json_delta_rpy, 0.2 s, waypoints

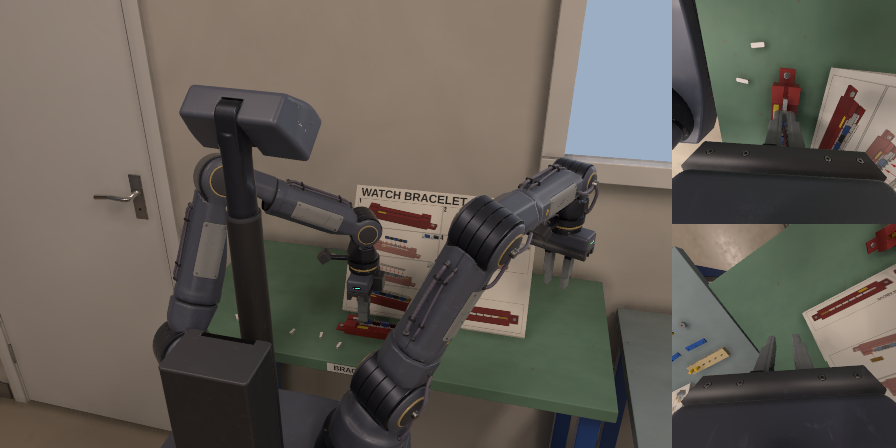R 383 -473 180, 0 0 -100, 41 91 0, 23. L 348 -80 47, 0 0 -100, 100 0 0, 5. Base. Camera -766 -379 887, 84 27 -47, 29 -96 -3

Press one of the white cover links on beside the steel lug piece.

{"right": {"position": {"x": -0.2, "y": 0.3, "z": 0.7}, "rotation": {"roll": -0.1, "pitch": -0.1, "yaw": 0.6}}, "left": {"position": {"x": -0.3, "y": 0.3, "z": 0.2}, "rotation": {"roll": -0.2, "pitch": -0.1, "yaw": 0.0}, "grip": 0.21}, "base": {"forward": 0.1, "left": -0.4, "turn_left": 0.0}}
